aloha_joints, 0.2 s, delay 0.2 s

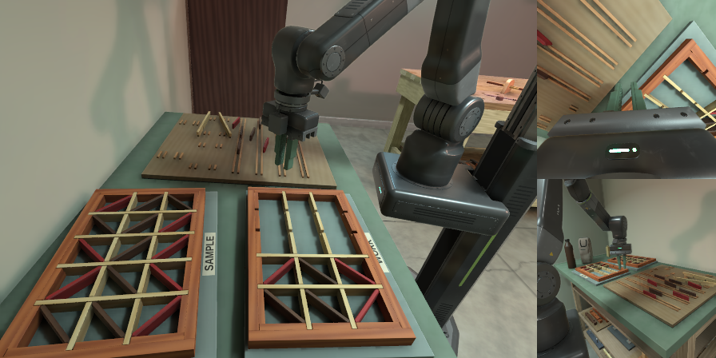R joints -41 32 94 0 54 -17, 441 245 73, 0 1 -100, -85 53 1, 16. Torso joints 438. Camera 388 796 368, 13 -84 -53, -98 -20 8
[-0.713, 0.560, 1.641, 0.009, 0.939, -0.303, 0.14, 0.438]

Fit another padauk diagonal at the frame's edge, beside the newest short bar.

[-0.505, 0.551, 1.657, 0.000, 0.934, -0.794, 0.14, 0.438]
